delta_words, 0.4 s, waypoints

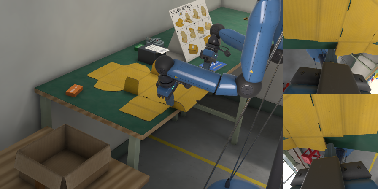R 368 817 1836, -22 91 -35, 47 41 78, 0. L 183 817 1528, 22 91 36, 47 -42 78, 0. Base. Camera 870, 4 46 89, 100 -8 0

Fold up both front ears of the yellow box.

R left 29 up 1 near 51 tipaway 0 L right 30 up 1 away 50 tipaway 0 B500500500
